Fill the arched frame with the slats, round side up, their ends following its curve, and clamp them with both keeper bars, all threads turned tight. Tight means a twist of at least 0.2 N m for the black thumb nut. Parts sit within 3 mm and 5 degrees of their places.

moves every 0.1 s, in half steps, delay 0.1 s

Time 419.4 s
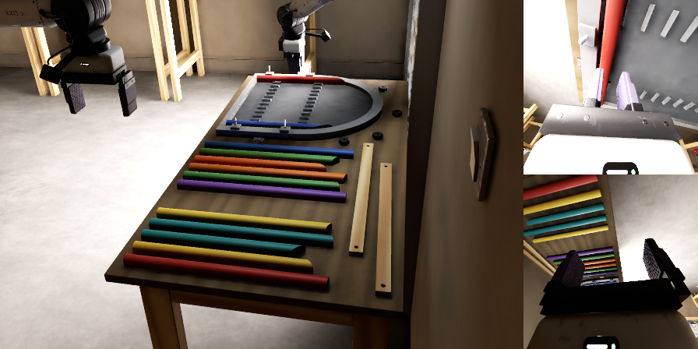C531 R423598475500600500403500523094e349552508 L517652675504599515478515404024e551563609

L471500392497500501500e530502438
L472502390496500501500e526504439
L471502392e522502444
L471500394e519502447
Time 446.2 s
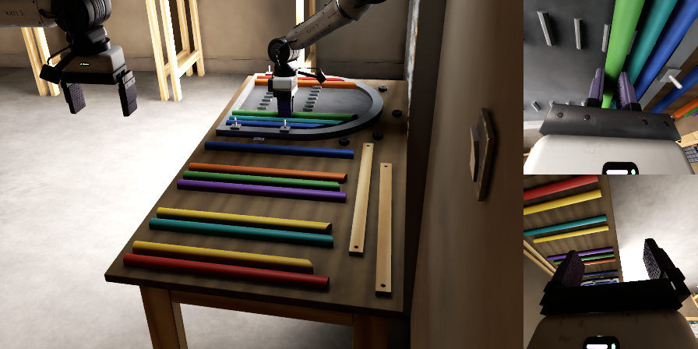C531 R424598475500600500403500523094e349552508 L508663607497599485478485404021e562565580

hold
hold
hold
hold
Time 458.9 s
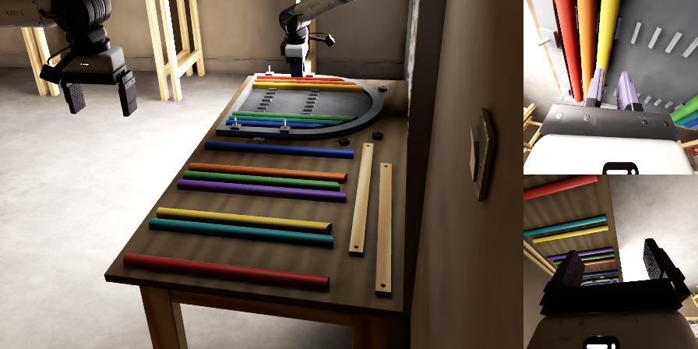C531 R423598475500600500403500523094e349552508 L519651657503599515478515404026e558562597

L466500390e519502441
L465500392497500501500e514504442
L469500394496500501500e513502445
L469500394
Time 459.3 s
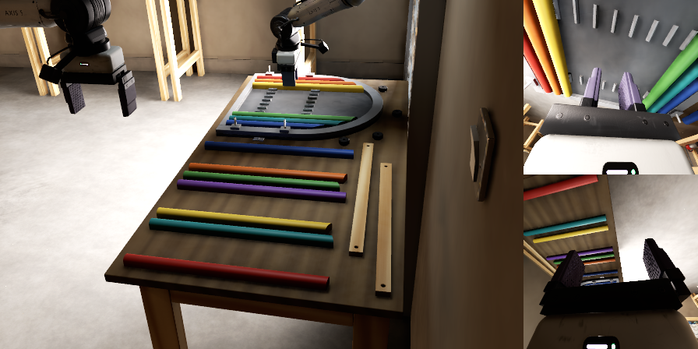C531 R423598475500600500403500523094e349552508 L512650634503599512478513403030e563561585

L467502393497500501500
L467502393497500501500
L467500393496500501500
L467500393
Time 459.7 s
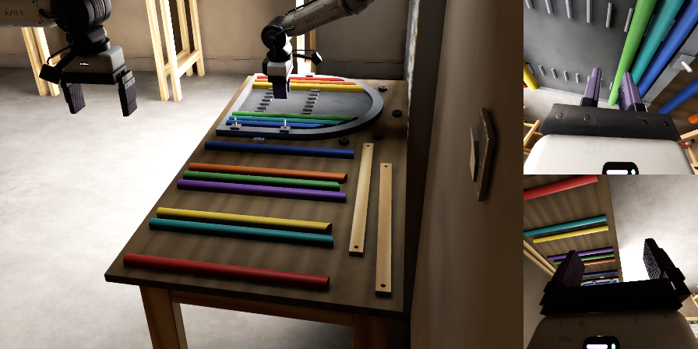C531 R423598475500600500403500523094e349552508 L505650610503599511477511403030e565562574

L469500394497500501500
L467500393497500501500
L469500394497500501500
L468500395497500501500
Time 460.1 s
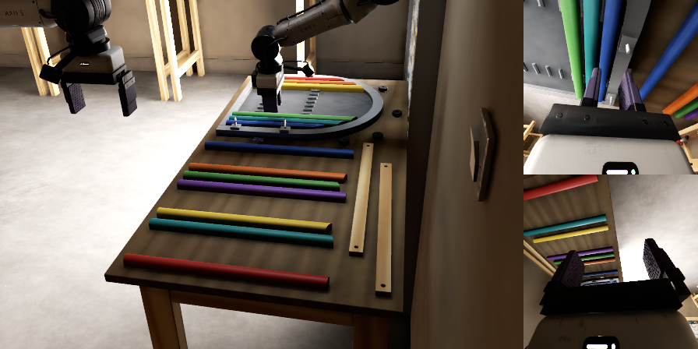C531 R423598475500600500403500523094e349552508 L498650586502600509477509403030e565563564

L467500393496500501500e487512450
L467500393
L467500393497500501500
L468498395
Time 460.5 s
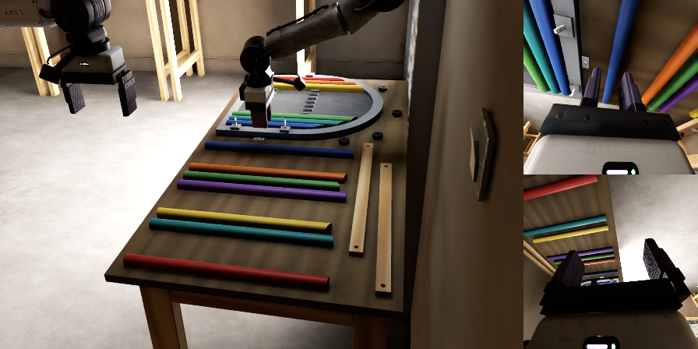C531 R423598475500600500403500523094e349552508 L491650563501600506477507403030e563565553

L467498393497502501500
L467500393496502501500
L467500393
L467500393
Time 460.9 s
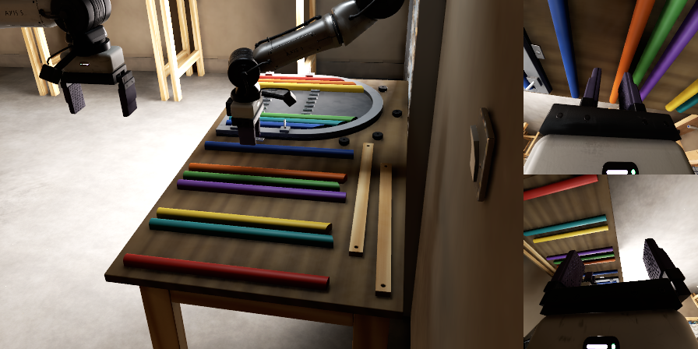C531 R423598475500600500403500523094e349552508 L484650539501600504476504403030e558568543

L467500393497500501500
L469500394496500501500
L468498395
L467498393496500501500
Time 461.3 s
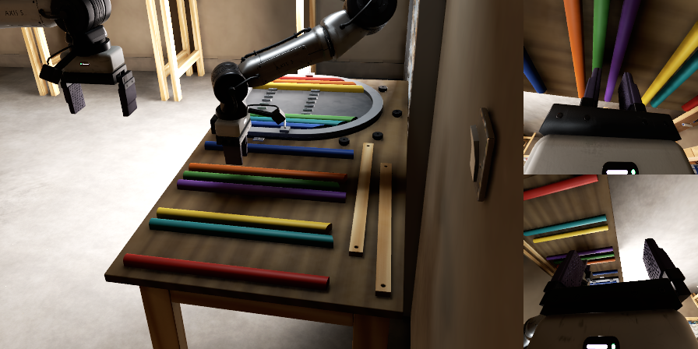C531 R423598475500600500403500523094e349552508 L477650515501600503476503403030e551572533

L469498394
L471500400
L475500421497500501500
L481498441
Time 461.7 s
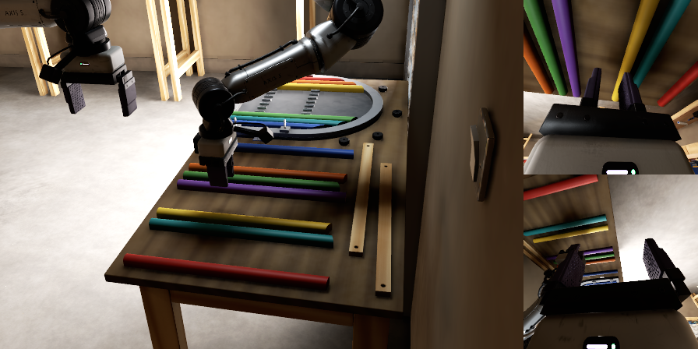C531 R423598475500600500403500523094e349552508 L470649493500600501476501403030e542575523

L493500470
L499500491
hold
hold
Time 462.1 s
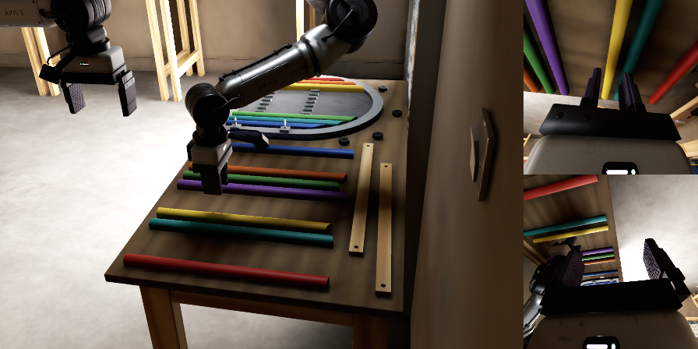C531 R423598475500600500403500523094e349552508 L469649487500600500476500403030e539576519

L508518496
L517536493
L519546492
L518550491500498500500
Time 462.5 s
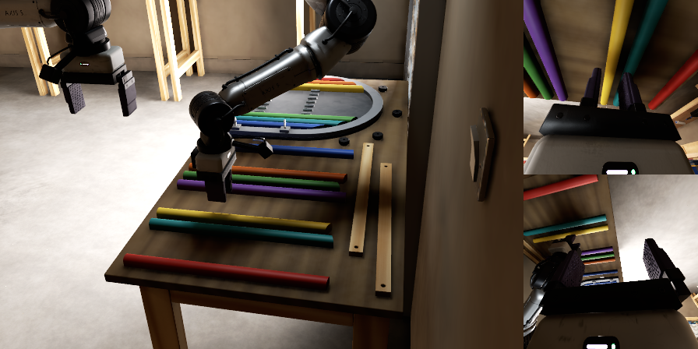C531 R423598475500600500403500523094e349552508 L471654486500600500476500403030e539576520

L513548494
L505542497
L503530499
L500520500
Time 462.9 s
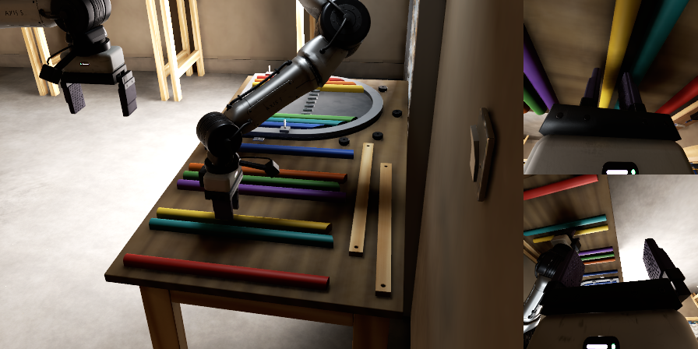C531 R423598475500600500403500523094e349552508 L473664485500600501477500403030e536579521

L500512500
L500506500
hold
L500502500
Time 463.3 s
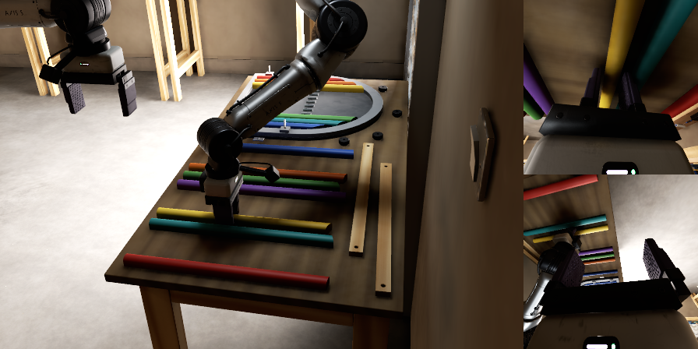C531 R423598475500600500403500523094e349552508 L473667485500600500477500403030e535580522

L500502500500500500470
L500500500
hold
hold
hold
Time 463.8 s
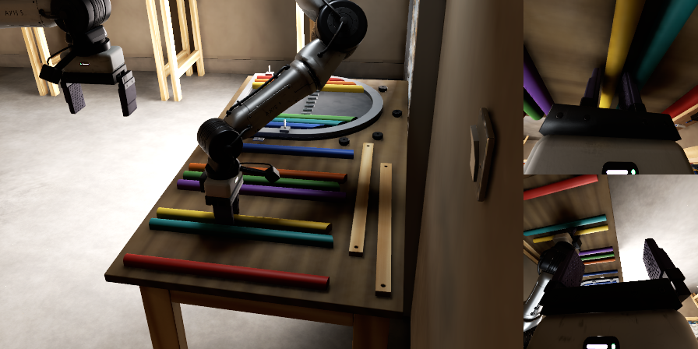C531 R423598475500600500403500523094e349552508 L473667485500600500477500403030e535580522

hold
hold
hold
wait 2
L500478500
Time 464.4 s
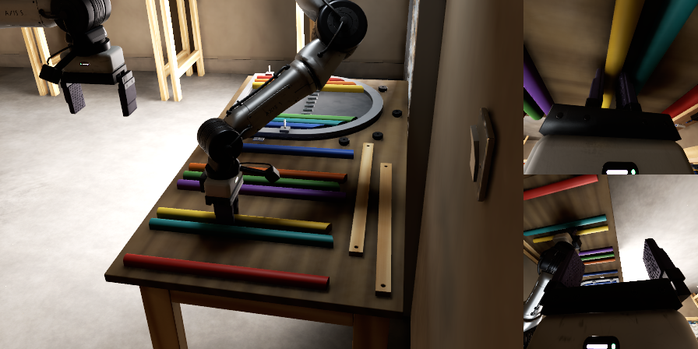C531 R423598475500600500403500523094e349552508 L473667485500600500477500403021e535580522

L499454502
L504428508
L508418521
L517440554498500499500
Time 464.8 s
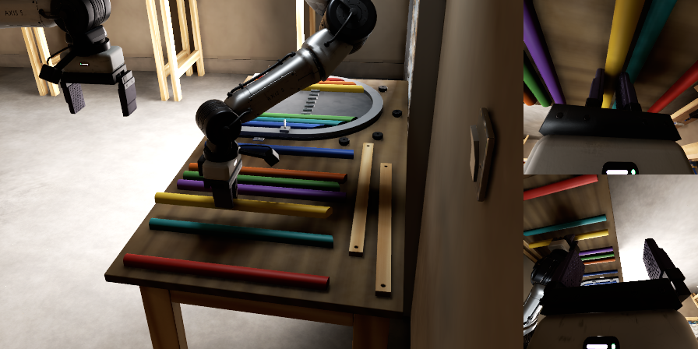C531 R423598475500600500403500523094e349552508 L474655486500600500477500403021e539577521

L525472586496500499500
L530492604
L532498605498500499500
L530498602496500499500e539480542
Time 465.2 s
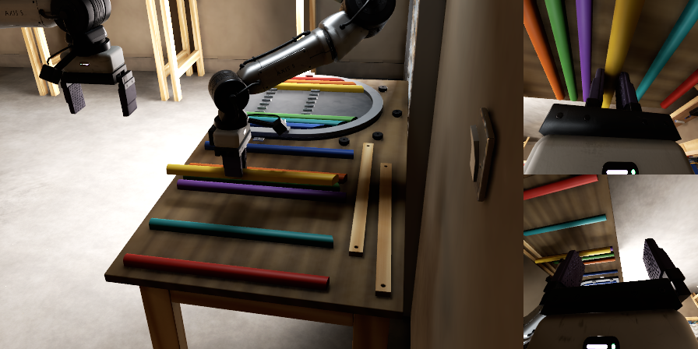C531 R423598475500600500403500523094e349552508 L479649505500600498477498403021e549571528

L530498602
L530498602497500501500
L530500602496500501500
L530498602496500499500
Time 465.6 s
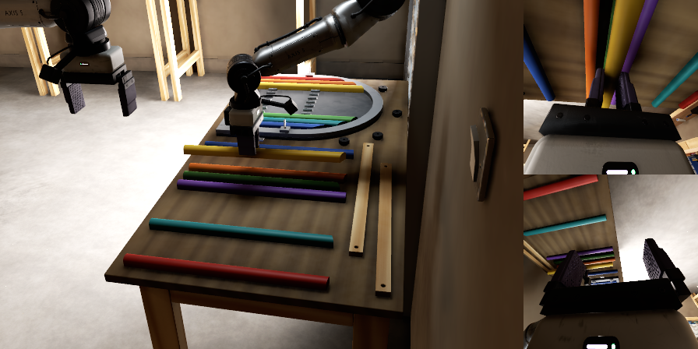C531 R423598475500600500403500523094e349552508 L486648527500600495477495403021e558567538

L530498602498500499500
L531498600498500499500
L530498602496500499500
L530498602496500499500
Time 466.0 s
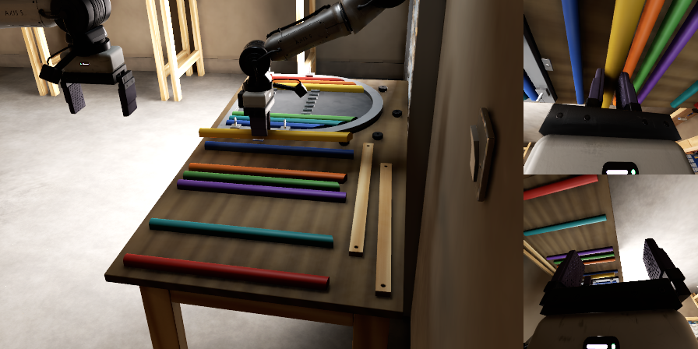C531 R423598475500600500403500523094e349552508 L492648550501600492477493403021e563563549

L530498602496500499500
L531498600
L530498602498500499500
L530498602496500499500
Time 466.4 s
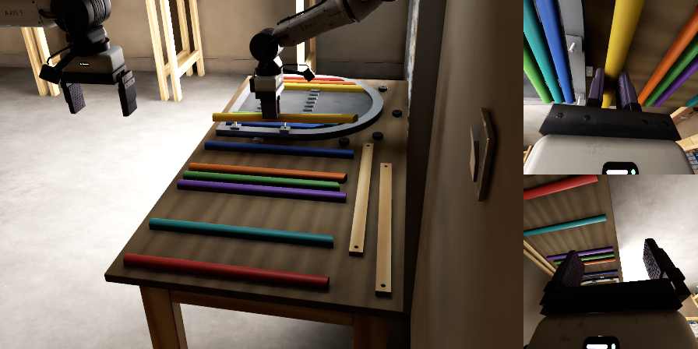C531 R423598475500600500403500523094e349552508 L499648572501599490477490403021e566560559

L530498602496500499500e503496543
L530498602496500499500e502496540
L531498600e501496544
L530500598496500499500e497498547
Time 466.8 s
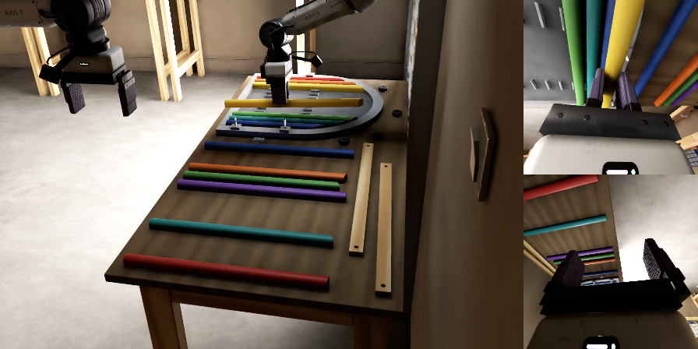C531 R423598475500600500403500523094e349552508 L505647595502599486477487403021e567559569

L528504591496500501500e492504546
L520522569
L513542544
L507554519501500498500
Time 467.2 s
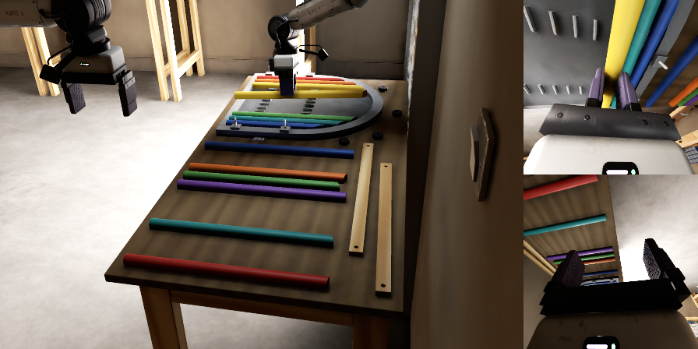C531 R424598475500600500403500523094e349552508 L510651613501599484477485404021e565560578

L501552504
L498538499
L498524499
L496512501
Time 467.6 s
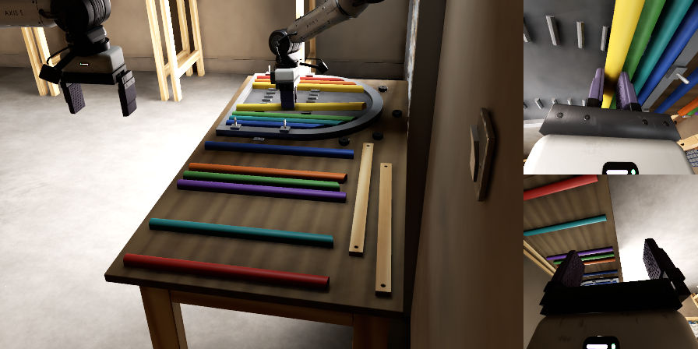C531 R423598475500600500403500523094e349552508 L511660614502599484477485404021e561565582

L491506501
L493504502
L496504501499500502500
L497506501501500504500
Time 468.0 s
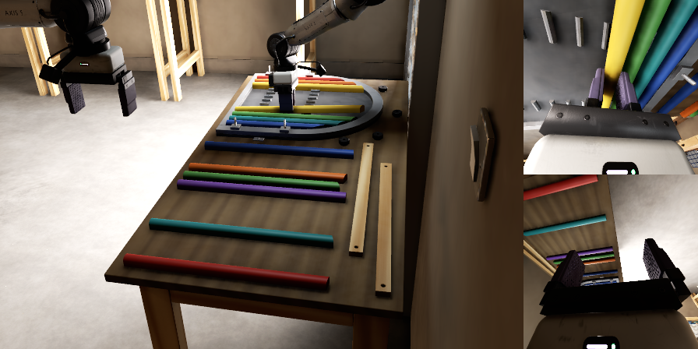C531 R423598475500600500403500523094e349552508 L509662614502599484477485404021e560567582

L499508502503500505500
L499508502503500505500
L499506502501500504510
L499504502501500504503
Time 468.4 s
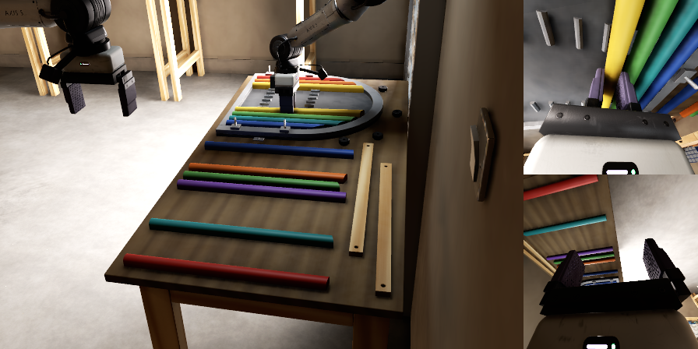C531 R423598475500600500403500523094e349552508 L509664614498599485478485404021e560567582

L499502502
L499500502500500500500
hold
hold
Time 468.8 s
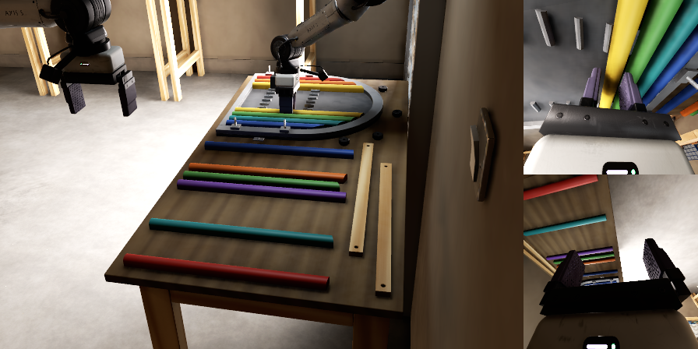C531 R423598475500600500403500523094e349552508 L509664615496599485478485404029e560567582

hold
hold
hold
L501478503
L500456500500500500506
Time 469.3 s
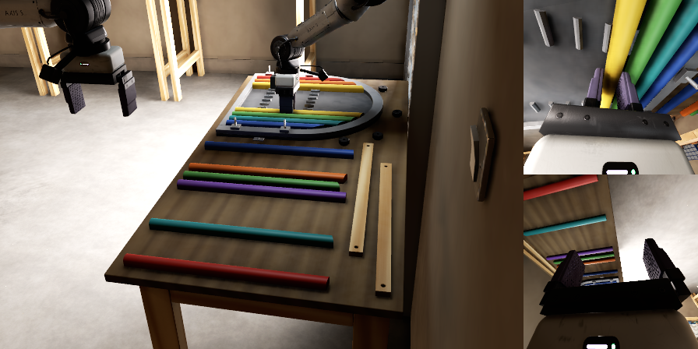C531 R423598475500600500403500523094e349552508 L509664614497599485478485404024e560567582

L493440481
L484438457503500499500
L474458429504500499500
L467484407504500499500e506500447
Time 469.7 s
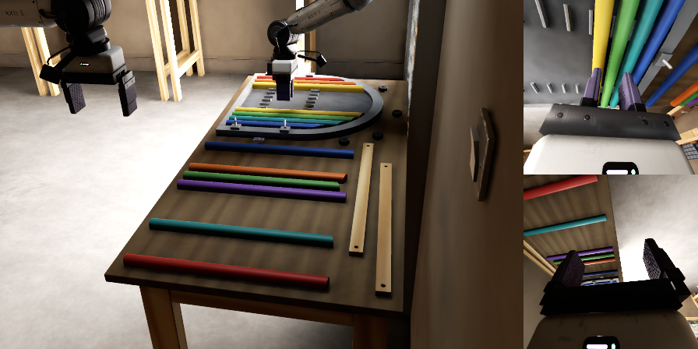C531 R423598475500600500403500523094e349552508 L507651608497599487478487403030e565561578

L461498397504500499500
L461500397504500499500
L463500400504500499500
L465500401504500499500
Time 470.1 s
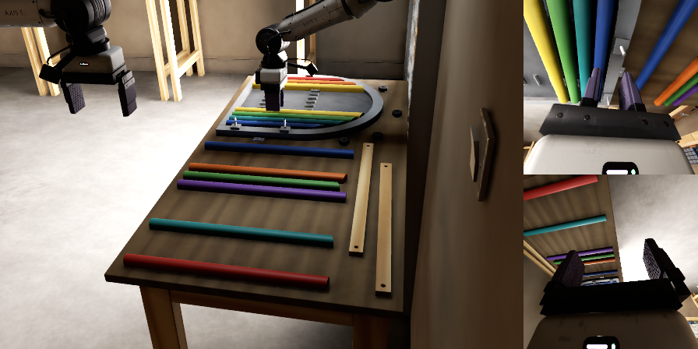C531 R423598475500600500403500523094e349552508 L499650586498600490478490403030e566561567

L463498400504500499500
L463498400504500499500
L463500400504500499500
L463500398504502499500
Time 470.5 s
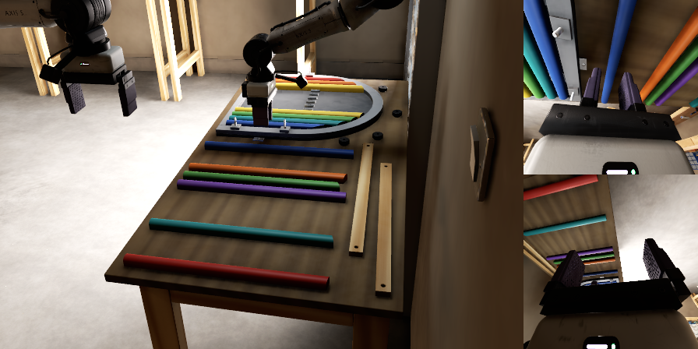C531 R423598475500600500403500523094e349552508 L491650564498600494478494403030e564564557

L463498400505500497500
L463498400505500497500e473520445
L463498400504500499500e472518443
L467498406504500499500
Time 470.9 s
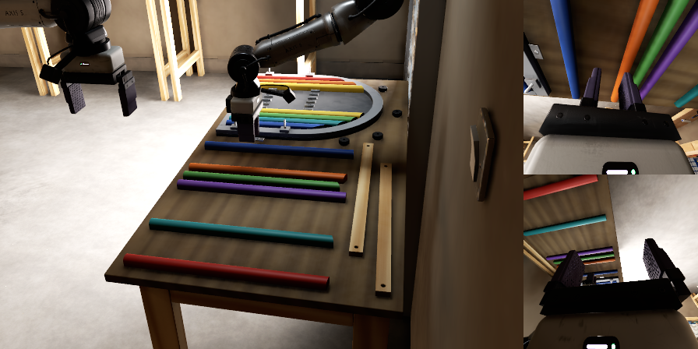C531 R423598475500600500403500523094e349552508 L483649542500600498477498403030e559569546

L473498426
L481500448
L490500474500500500500
L497500491
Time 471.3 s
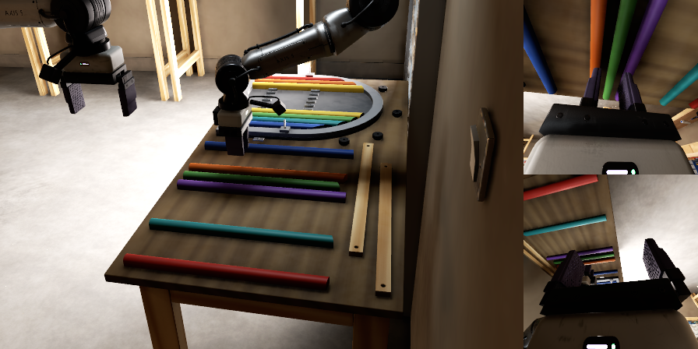C531 R423598475500600500403500523094e349552508 L478649527500600500477500403030e553572537

hold
hold
L509518497
L518536491
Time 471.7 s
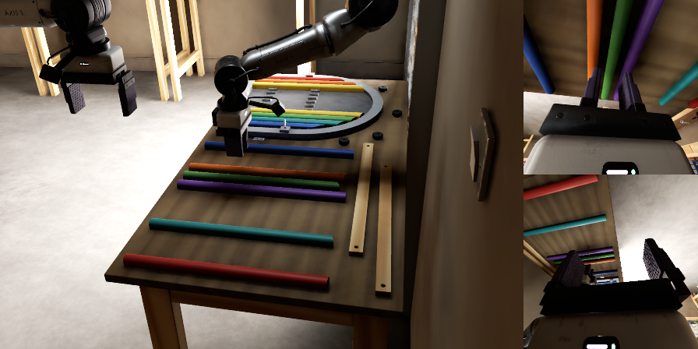C531 R423598475500600500403500523094e349552508 L478650527500600500477500403030e553572537

L522546490
L519548492
L512548495
L505542497
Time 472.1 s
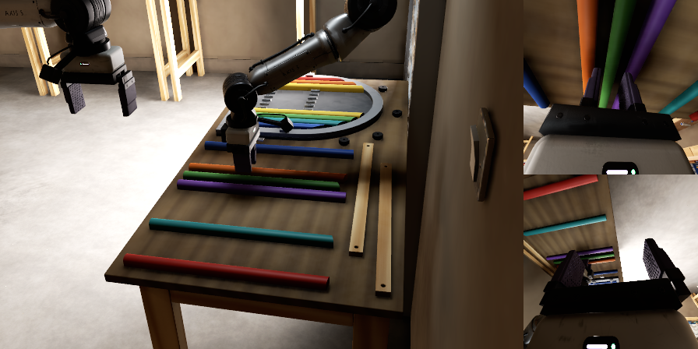C531 R423598475500600500403500523094e349552508 L482660525500600500477500403030e553573538

L500532500
L500520500
L500512500
L500506500
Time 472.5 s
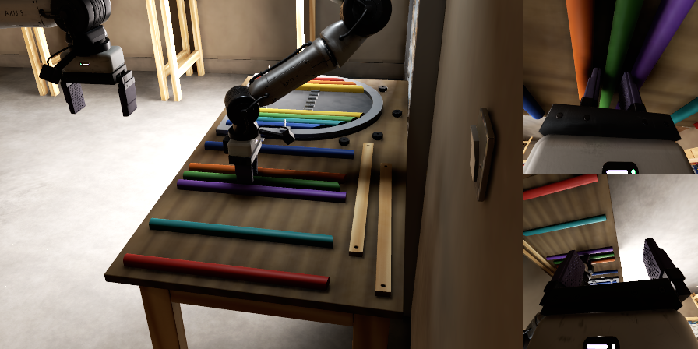C531 R423598475500600500403500523094e349552508 L483666524500600500477500403030e550576538

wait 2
L500500500500500500470
hold
L500502500
hold
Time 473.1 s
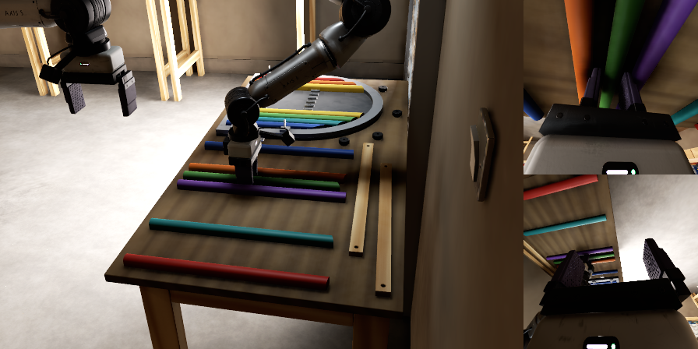C531 R423598475500600500403500523094e349552508 L483667524500600500477500403028e550576539

hold
hold
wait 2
L500478500
L501454503
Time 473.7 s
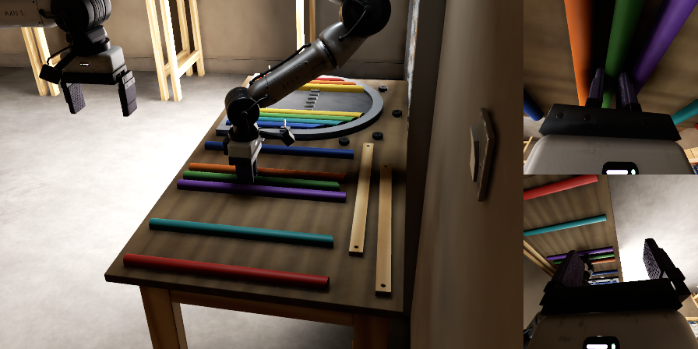C531 R423598475500600500403500523094e349552508 L483667524500600500477500403021e550576539

L503428509
L507418523
L518440556503500499500
L526472588505500497500
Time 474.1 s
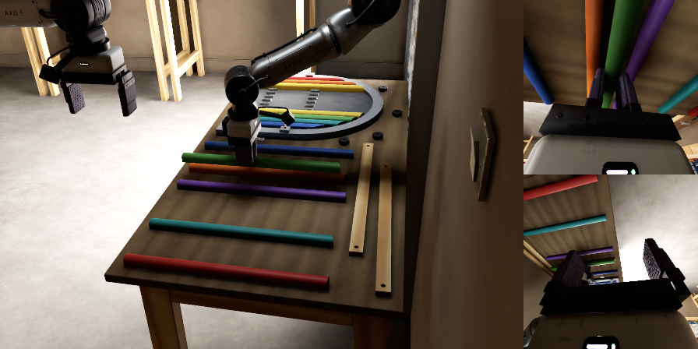C531 R423598475500600500403500523094e349552508 L483653527500600499477499403021e556570538

L529490606
L531496606503500499500
L532498605503500497500
L530498604505500497500
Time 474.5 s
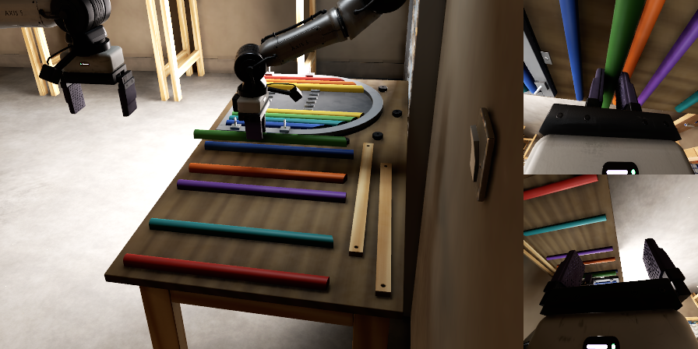C531 R423598475500600500403500523094e349552508 L489649548501600502477502403021e562565547

L530498604
L532498605503500497500
L532498605503500497500
L530498604503500497500e507492536
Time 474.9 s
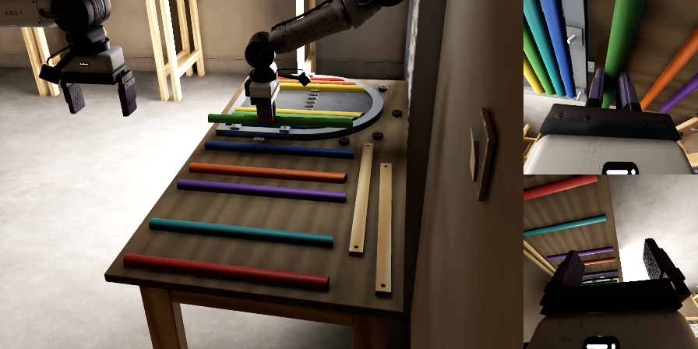C531 R423598475500600500403500523094e349552508 L496648571503600505477505403021e565562556

L532498603503500497500
L532498603504500499500
L532498605504500499500
L529496606503500497500
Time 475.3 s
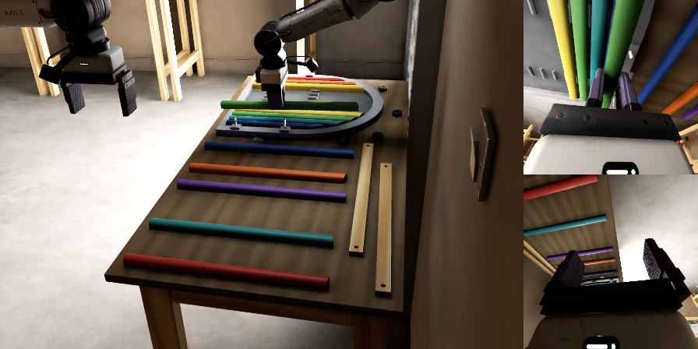C531 R423598475500600500403500523094e349552508 L503648594504600507477508403021e566560565

L528496603503500497500
L532498605
L532498603503500499500
L532496605505498497500e490504543
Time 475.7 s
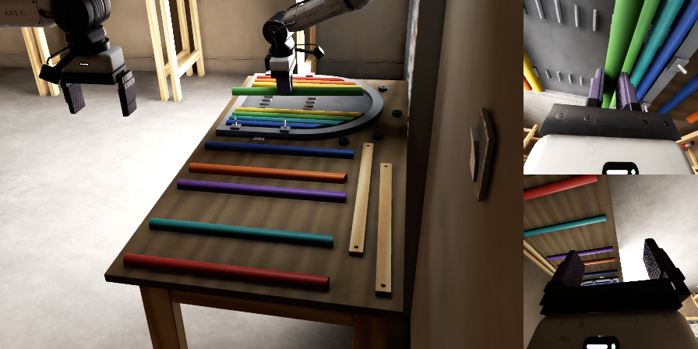C531 R423598475500600500403500523094e349552508 L509648617506599509478510403021e566560576

L530496604
L530498602503500497500
L530498602505500497500
L527504593505500497500
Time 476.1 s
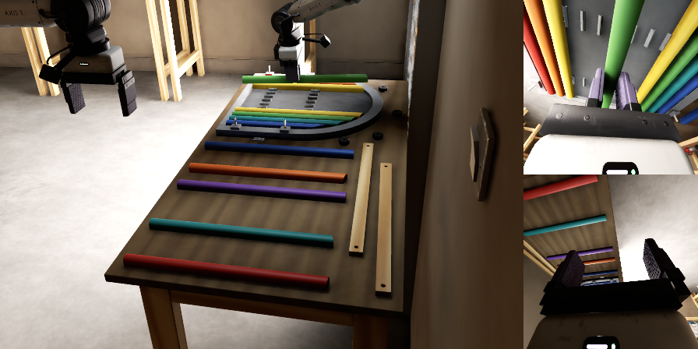C531 R423598475500600500403500523094e349552508 L516647640507599511479513403021e563560586

L522522568
L513542544
L506552521
L501552504
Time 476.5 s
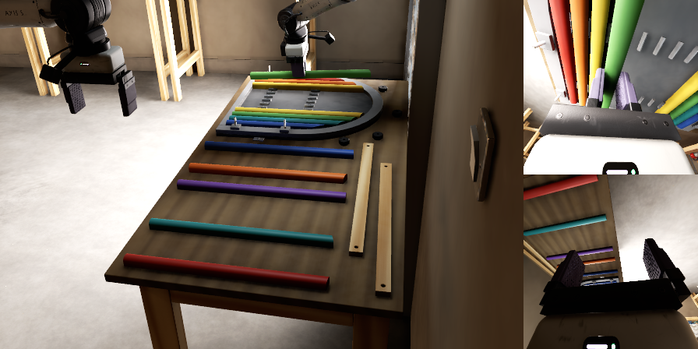C531 R423598475500600500403500523094e349552508 L521652656508599513479515403021e559563595

L498540499e481524500
L498524499
L494512500
L493506502
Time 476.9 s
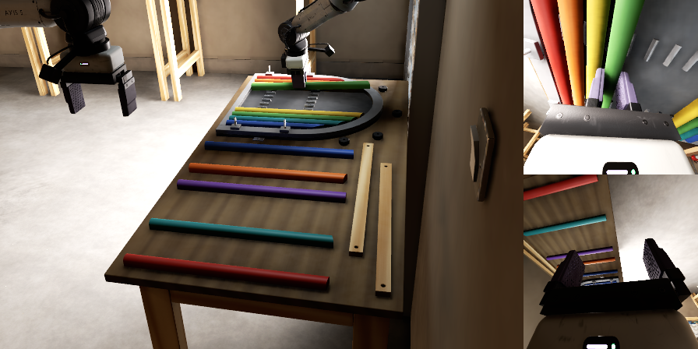C531 R423598475500600500403500523094e349552508 L520661657508599513479515403021e555567596

L493504502
L496504501499500502500
L496506499501500504500
L498508499503500505500
